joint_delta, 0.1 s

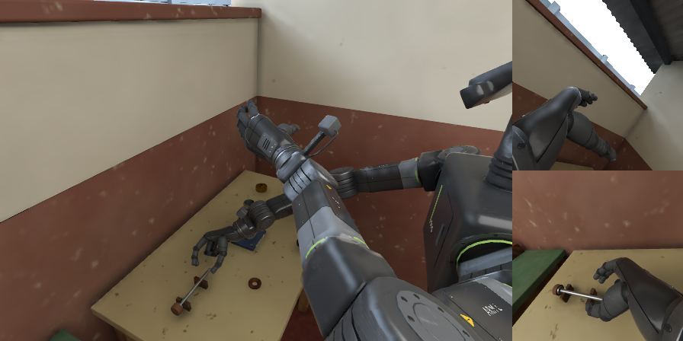R joints 65 10 -79 62 47 -24 83, 625 118 63, 3 77 -64, 100 -4 0, 48, tips 15 16 124, 23 79 126, 7 78 126, -10 40 66, -21 39 59. L joints 132 52 -116 126 -15 -34 -162, 467 34 519, 25 -97 -2, -90 -23 -38, 96, tips 15 12 123, 21 -106 124, 4 -106 125, -13 -107 122, -28 -104 102. Torso joints 293. Base. Camera 246 612 724, 35 -80 -49, -91 -41 2

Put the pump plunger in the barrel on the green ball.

R500503500502502501498501t500500500i500500500m500500500l499500500 B500500500
